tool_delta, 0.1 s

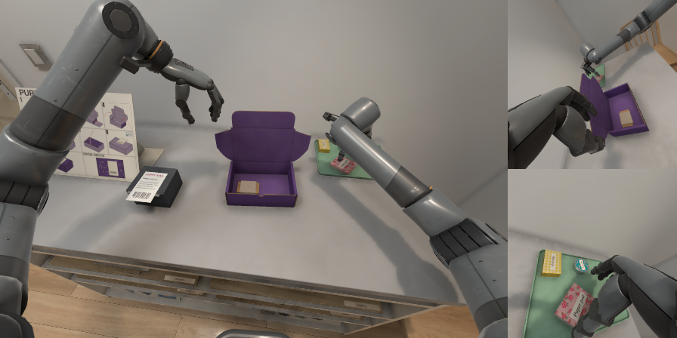R 344 457 548, 1 100 0, 70 0 72, 96, tips 17 -10 123, 29 104 124, 6 104 125, -18 104 121. L -130 256 441, 0 100 0, -95 0 -32, 40, tips 17 -18 124, 26 -74 125, 6 -75 125, -15 -75 121. Base. Camera 1386, 0 71 70, 100 0 0

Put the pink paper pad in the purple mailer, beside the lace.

R500500499499500500500t500500500i500500501m500500500r500500500 L500500500500500500499t500500500i500500500m500500500r500500500 B500500500
